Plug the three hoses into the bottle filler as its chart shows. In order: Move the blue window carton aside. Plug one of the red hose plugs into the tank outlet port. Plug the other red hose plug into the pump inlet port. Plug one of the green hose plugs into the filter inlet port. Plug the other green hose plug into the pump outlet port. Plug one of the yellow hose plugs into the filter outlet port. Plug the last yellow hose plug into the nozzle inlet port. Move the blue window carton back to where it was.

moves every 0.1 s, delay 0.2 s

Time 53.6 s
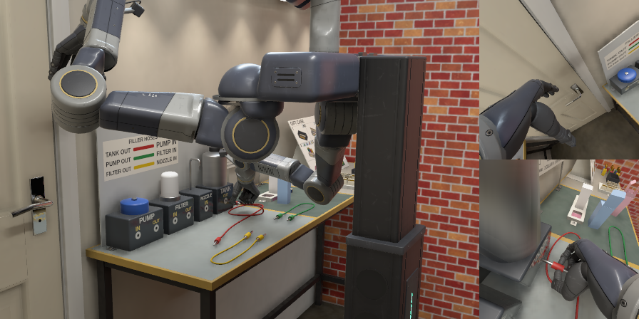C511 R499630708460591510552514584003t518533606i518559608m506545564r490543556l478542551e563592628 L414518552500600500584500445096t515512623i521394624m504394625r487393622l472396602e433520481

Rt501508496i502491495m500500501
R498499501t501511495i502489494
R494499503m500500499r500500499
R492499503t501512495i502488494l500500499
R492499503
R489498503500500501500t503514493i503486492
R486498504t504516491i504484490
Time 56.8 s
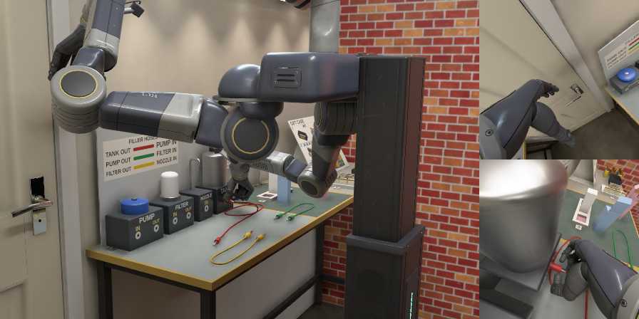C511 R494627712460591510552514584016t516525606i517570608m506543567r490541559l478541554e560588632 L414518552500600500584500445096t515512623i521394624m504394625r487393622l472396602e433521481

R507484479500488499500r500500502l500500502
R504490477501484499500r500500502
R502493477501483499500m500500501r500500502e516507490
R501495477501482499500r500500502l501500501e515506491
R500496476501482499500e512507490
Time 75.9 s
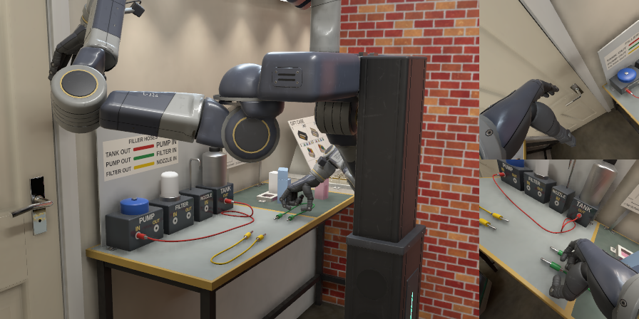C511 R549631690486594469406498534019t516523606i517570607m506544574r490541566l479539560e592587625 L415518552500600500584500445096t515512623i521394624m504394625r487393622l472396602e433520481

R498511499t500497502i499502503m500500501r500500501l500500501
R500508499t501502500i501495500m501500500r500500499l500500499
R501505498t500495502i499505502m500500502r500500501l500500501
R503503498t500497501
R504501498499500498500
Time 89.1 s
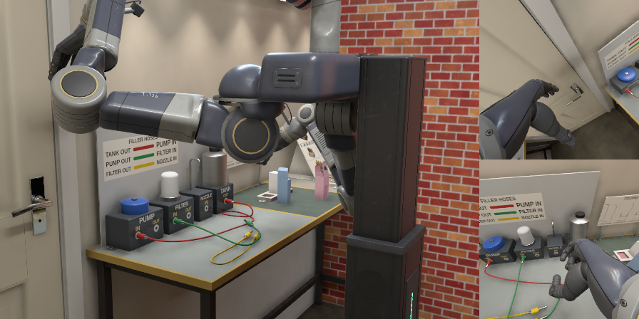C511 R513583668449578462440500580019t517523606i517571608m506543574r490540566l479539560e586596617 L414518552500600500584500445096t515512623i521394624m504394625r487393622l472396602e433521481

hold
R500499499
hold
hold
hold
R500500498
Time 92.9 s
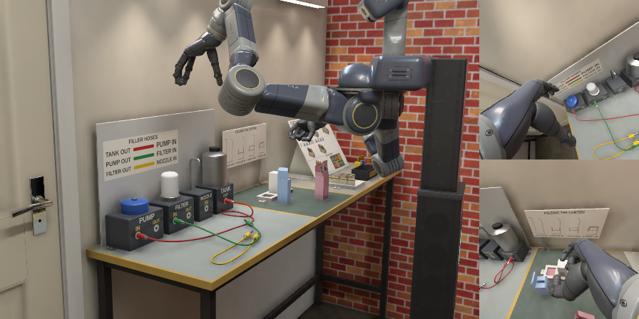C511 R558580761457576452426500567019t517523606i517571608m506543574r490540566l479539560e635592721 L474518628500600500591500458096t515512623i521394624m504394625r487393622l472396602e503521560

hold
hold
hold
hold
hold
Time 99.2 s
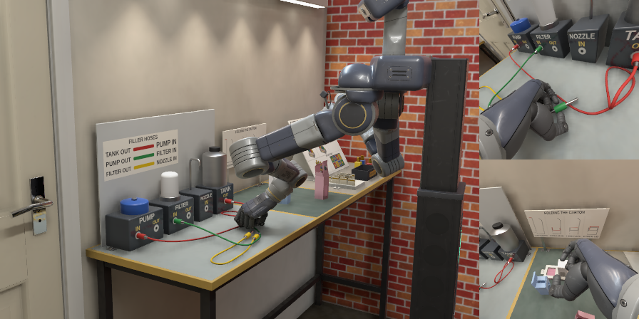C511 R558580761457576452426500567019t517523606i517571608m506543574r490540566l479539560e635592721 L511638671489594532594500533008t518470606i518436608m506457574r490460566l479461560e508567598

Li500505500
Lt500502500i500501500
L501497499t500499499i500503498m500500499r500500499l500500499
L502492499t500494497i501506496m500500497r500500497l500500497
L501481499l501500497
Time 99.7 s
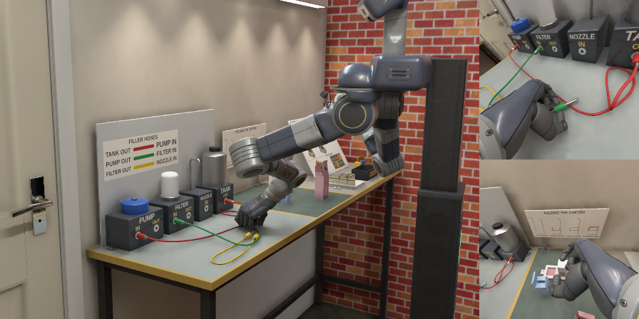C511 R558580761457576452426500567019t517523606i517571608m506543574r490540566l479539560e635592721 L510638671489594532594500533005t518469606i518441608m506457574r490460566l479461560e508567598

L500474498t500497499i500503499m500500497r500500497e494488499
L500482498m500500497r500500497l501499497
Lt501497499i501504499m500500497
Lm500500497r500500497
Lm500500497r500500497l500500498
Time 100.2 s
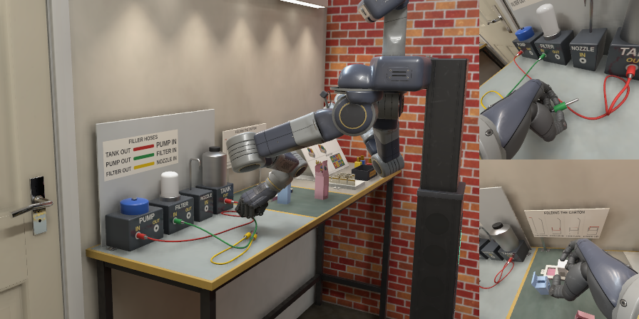C511 R558580761457576452426500567019t517523606i517571608m506543574r490540566l479539560e635592721 L510630670489594532594500533003t518467606i518441608m506457569r490460562l479460555e506563598

hold
Lm500500497r500499498l500499498
L499493497501499500500
L497482494501497500500
L489475486500494499500m500499499r499499499l500499499
L480475476500491498500e491487478
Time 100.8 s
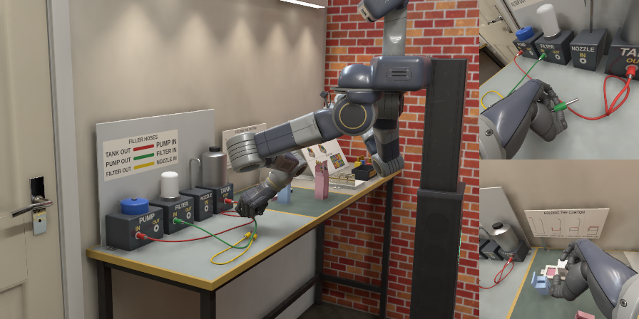C511 R558580761457576452426500567019t517523606i517571608m506543574r490540566l479539560e635592721 L510629670489594532594500534003t518467606i519441608m506456565r490459558l479459552e506563597

L473480468501488498500e491488470
L470486465501487498500r500498499e494492466
L469492464501488497500e497495464
L468495463501488498500e499496464
L468498463501488498500e501496466
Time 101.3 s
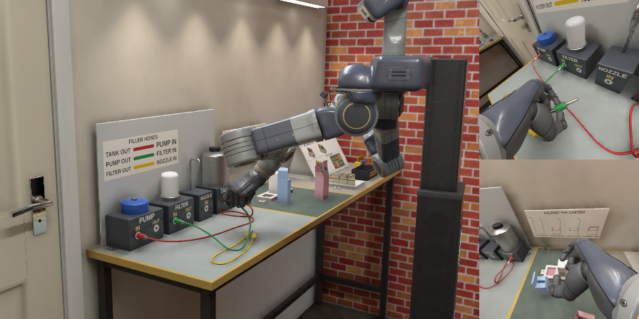C511 R558580761457576452426500567019t517523606i517571608m506543574r490540566l479539560e635592721 L498618657486594531586496550003t518467606i519441608m506456564r490458557l478458552e502558584

L468499464501487498500e503497468
L468501463501487498500e505499470
L468502464501488498500e506500471
L466504465502488499500e506499476
L466507467502487499500e506500480
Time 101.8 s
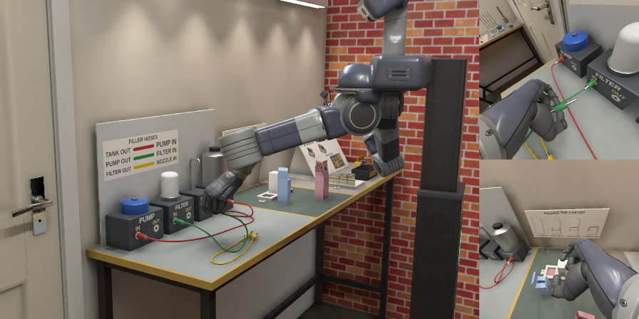C511 R558580761457576452426500567019t517523606i517571608m506543574r490540566l479539560e635592721 L480617637483594530572491569003t518467606i519441608m506456564r490457556l478458551e503556565

L467514474502488498500e505506491
L470525487501490499500e502511505
L475527499501493499500e499511515
L479520508t500496498i501506497e497508519
L486511508t500495498i501507497
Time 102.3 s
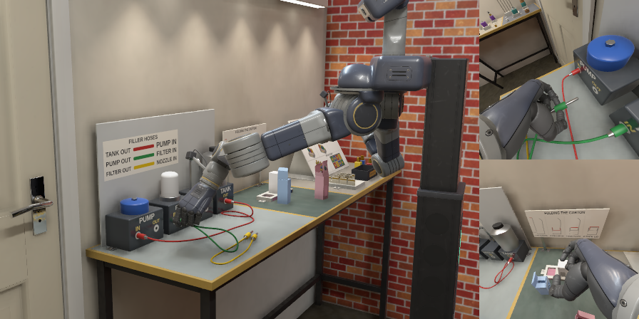C511 R558580760457576452426500567019t517523606i517571608m506543574r490540566l479539560e635592721 L461624623480594529554487583003t518467606i519441608m506456564r490457556l478458551e506558557

L495504503500500501500t500494497i501507496m500499499
Lt500495498i501506497r500500499
Lt500497499i500504498
hold
L497499501499500499500m500501501
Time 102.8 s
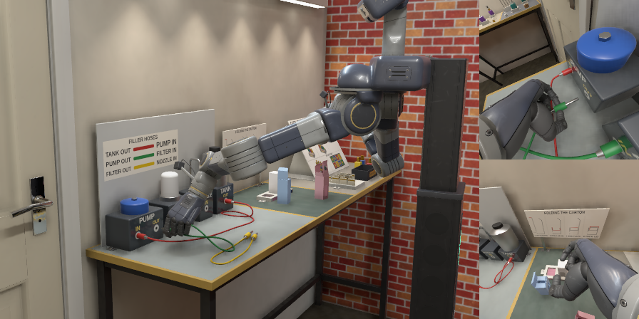C511 R558580761457576452426500567019t517523606i517571608m506543574r490540566l479539560e635592721 L455630626479594528552486584003t518466606i519442608m506455563r490457556l478458551e505561563

L492499505497499496500r500500501
L491499506497499496500
L493499505
L495499503
L496499501
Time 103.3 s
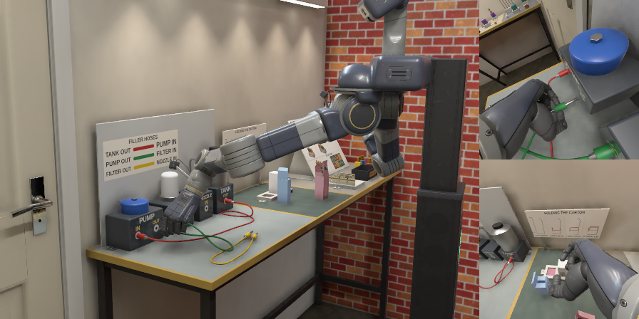C511 R558580761457576452426500567019t517523606i517571608m506543574r490540566l479539560e635592721 L452630627483595525551487585003t518467606i518441608m506456564r490457557l478458551e504560568

L498500500
L499500500
hold
hold
hold
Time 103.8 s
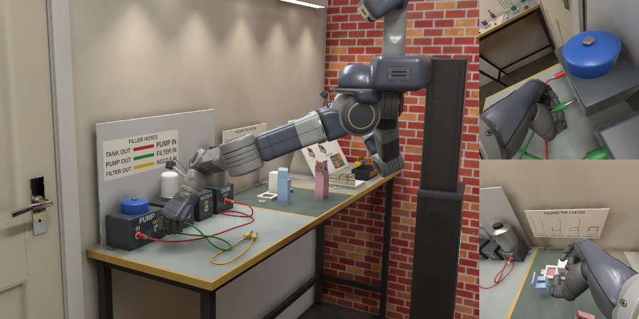C511 R558580761457576452426500567019t517523606i517571608m506543574r490540566l479539560e635592721 L450630628483595525551487585003t518467606i518441608m506456564r490457557l478458551e503560570

hold
hold
hold
L502500499
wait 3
Lt500494497i501507497m500500501l500501501
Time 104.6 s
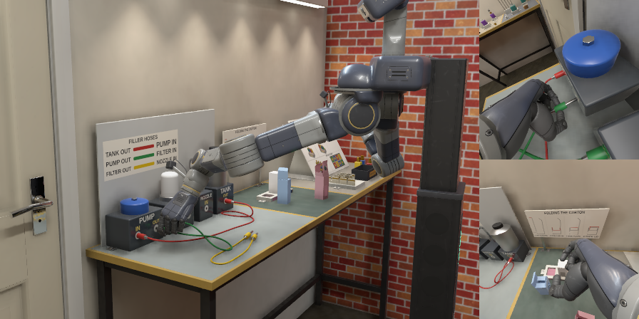C511 R558580761457576452426500567019t517523606i517571608m506543574r490540566l479539560e635592721 L450630629483595525551487585003t518467606i518441608m506456564r490457557l478458551e504560570

L500499500t500490494i502511494
L497499501t500489494m500499500
L494499503t501488494i503512493r500500499l500499499
L493499504m500500499
L493499505t501487494i501514492m500500499
L492498509t502485493i497516490e498497512
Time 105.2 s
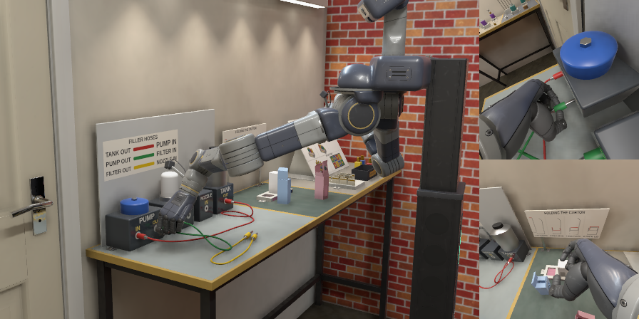C511 R558580761457576452426500567019t517523606i517571608m506543574r490540566l479539560e635592721 L448630629483595525550487585002t518466605i520442608m506455564r490457557l478459552e503560571

L491497512t503483491i496518487e498496513
L492498510t504481490i499521485e498496513
L492498510t507479488i504523483
L491498511t508478487i505525481
L489498512t507478487i506525482
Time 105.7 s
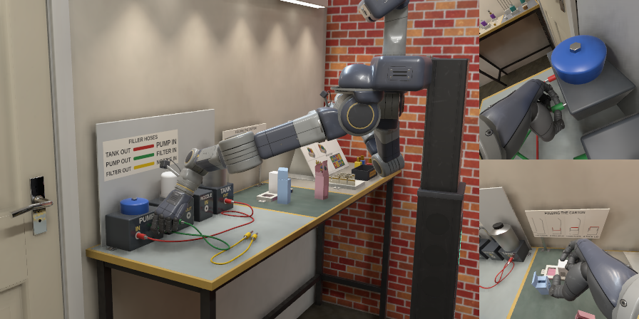C511 R558580760457576452426500567019t517523606i517571608m506543574r490540566l479539560e635592721 L445630631483596524550487586001t514464604i519441608m506455563r490457556l478458551e503559576

L488498512
L490498511
L494498509
L496498507
L501498502
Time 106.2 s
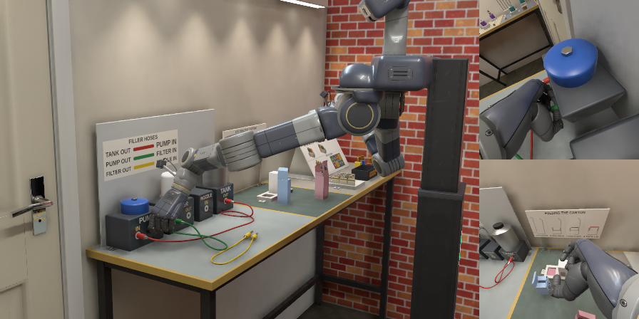C511 R558580760457576452426500567019t517523606i517571608m506543574r490540566l479539560e635592721 L442631633483596524549487586000t512463603i518441608m506455563r490457556l478458551e502559579

L506499497
L506499498
L505499499
hold
hold
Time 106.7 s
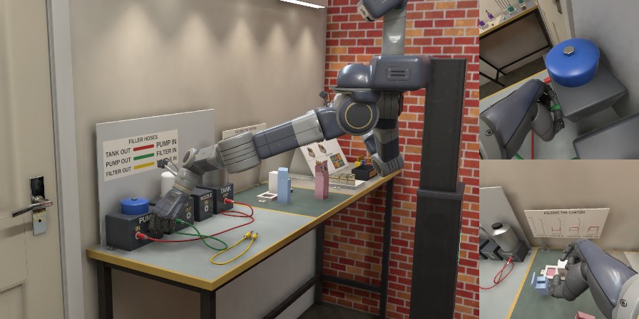C511 R557580761457576452426500567019t517523606i517571608m506543574r490540566l479539560e635592721 L443630633483595525550487585000t514463604i518441608m506455563r490457556l478458551e502559576

L503499500t504483490i504520487
L501500501t501494497i501508496
Lt500501500i500499500
L502499499t500502501i500498500
L503496498t500504500i500498499
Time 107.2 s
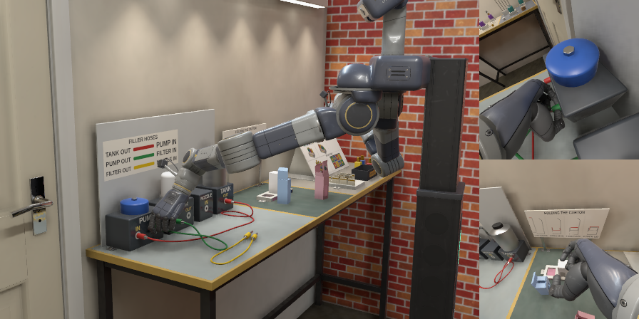C511 R558580761457576452426500567019t517523606i517571608m506543574r490540566l479539560e635592721 L443630633483595525551487585001t514464604i518441609m506455563r490457556l478458551e503559577

L503492496t500504500i500497499
L505484494t500511501i498490498m500501505r500501502l501502502e497491492
L507477492500500501500t502509502m500500506r500502506l500501503
L512477491500503501500i499494499m500500506r500501505l500501504
L516479492500508501500i500499500m500500506r500501503l500501503
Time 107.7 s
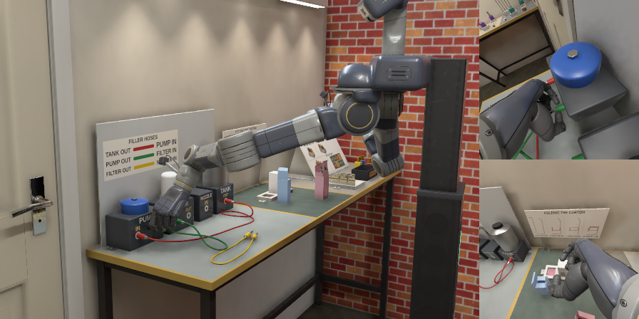C511 R558580761457576452426500567019t517523606i517571608m506543574r490540566l479539560e635592721 L444627632483595525551486585010t514470605i518435608m506455564r490458556l478458551e502557574

L520484494499512501500i500501500m500501505r500500502l501502504
L522488495499515501500m500501504r500500502e504492475
L523491496499517501500r500500502l501501503e505492475
L524493497499518501500r500500502e506494476
L525495497500517502500r500500502e506494479
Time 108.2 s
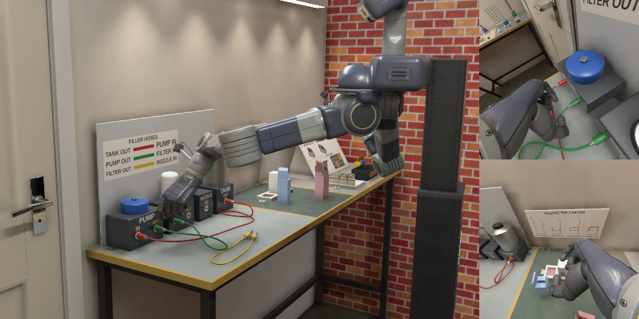C511 R558580761457576452426500567019t517523606i517571608m506543574r490540566l479539560e635592721 L454617628485595527565489575019t516477606i517429607m506456573r490459563l478461557e503553562

L525496498500517502500r500500502l500499501
L525497499500517501500
L526498499500517501500r500501501
L525499499500517502500
L525500499500517502500e508494482
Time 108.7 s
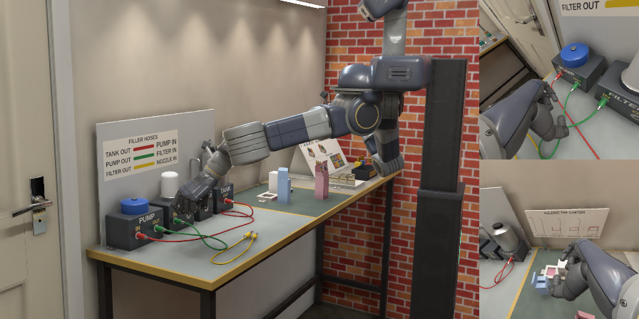C511 R558580761457576452426500567019t517523606i517571608m506543574r490540566l479539560e635592721 L467614627492595530586492550019t516477606i517429607m506456574r490459565l479461559e507550549

L525500499500517501500e508493483
L525500499501517501500e509493484
L526501499501517502500e510495484
L525501500501517502500
L525502500501517501500
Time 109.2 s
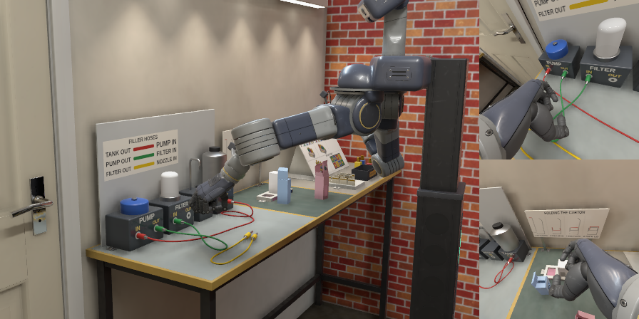C511 R558580761457576452426500567019t517523606i517571608m506543574r490540566l479539560e635592721 L481614627499595532598495519019t516476606i517429607m506456574r490460566l479461560e512547539

L525502499501517501500
L525503499501517501500
L524505500501517501500e508493488
L524507500501517502500e507494490
L523509500501516501500
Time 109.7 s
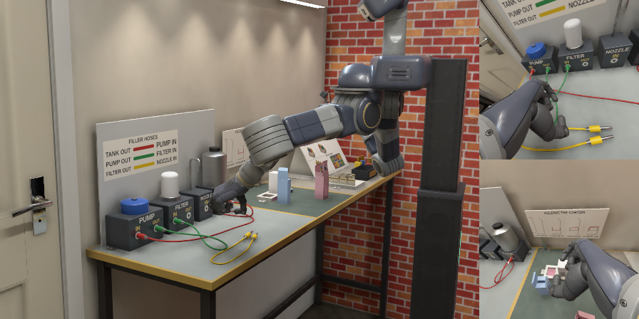C511 R558580761457576452426500567019t517523606i517571608m506543574r490540566l479539560e635592721 L496615627507594532599498486019t517476606i517429607m506456574r490460566l479461560e517545531

L518512500501512500500
L513514499501507500500
L507510499
hold
hold
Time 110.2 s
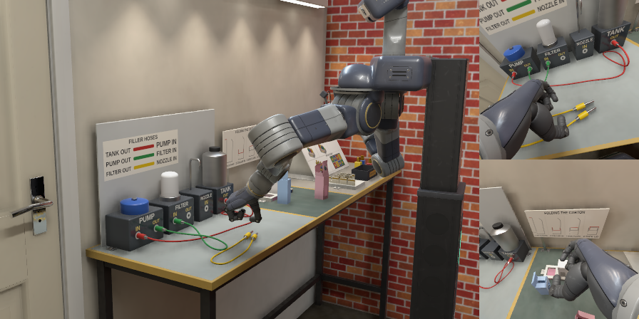C511 R558580761457576452426500567019t517523606i517571608m506543574r490540566l479539560e635592721 L506621628513594531592500462019t516476606i517429607m506456574r490460566l479461560e521546527

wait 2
Lt501500500
Lt513494503i499492505m500500506r500500501
Lt536476501i500471510m498490532r499500517l500501506
Lt547457490i502447502m497447551r496473548l496492530
Lt537443475i508441487m498403529r493421546l487458544
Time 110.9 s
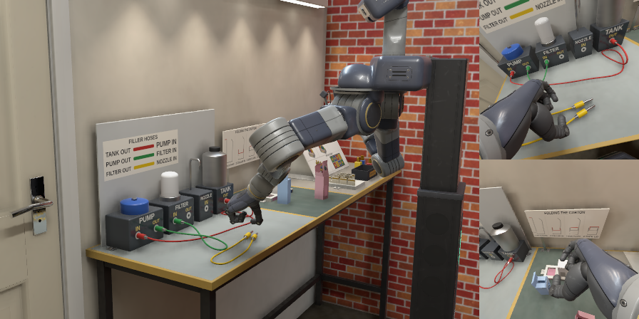C511 R558580761457576452426500567019t517523606i517571608m506543574r490540566l479539560e635592721 L507622628513594532592500462018t519476607i516428609m506457575r490460566l479461560e521547527

Lt509441466i508458481m500402495r493402517l480423523
Lt492459474i508483489m501439476r496424488l482429499
Lt488479486i504496497m501486491l494461487
Lt493497500i499511510m500507506r500490491l500487490
Lt497513510i492538524m499548521r501519512l502502502
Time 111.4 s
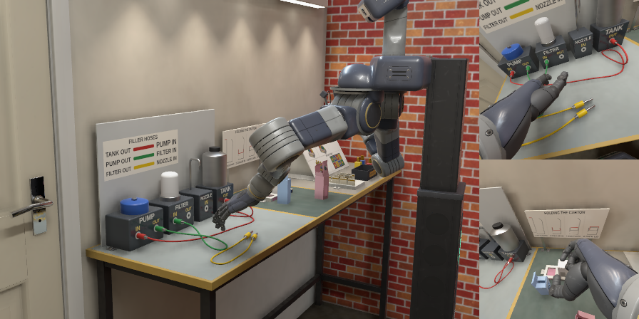C511 R558580761457576452426500567019t517523606i517571608m506543574r490540566l479539560e635592721 L507622628513594532592500462032t566403577i524360601m504353608r483368609l460393598e521547527

Lt490528514i491569526m500589499r504571513l507538513
Lt478540509i495579513m502590467r507596480l515573496
Lt467545496i499554502m503556450r506575453l515570468
Li501524497m502518464r504531452l506540457
Li500507498r501505477l504510472
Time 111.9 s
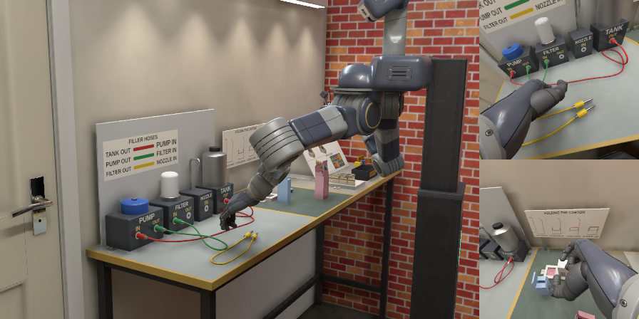C511 R558580761457576452426500567019t517523606i517571608m506543574r490540566l479539560e635592721 L507622628513594532592500462000t548422588i516423629m504439611r486429615l472421603e521547527

Lt493504497i500504499r500500492l504500493
L501500500t497502498i500504499m500500499l501500497
L502503504
L504507509500499501500
L505511510t500501500i500501500
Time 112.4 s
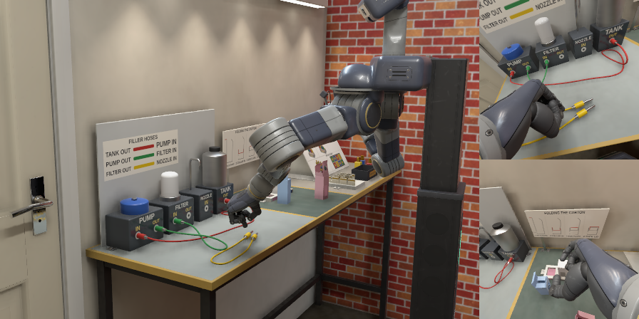C511 R558580761457576452426500567019t517523606i517571608m506543574r490540566l479539560e635592721 L507622628513594532592500462000t522454581i517450625m506457575r490460567l477462562e521547527

L504514509500498500500
L503515508e497517510
L503516505e498513508
L502515502
L501512501
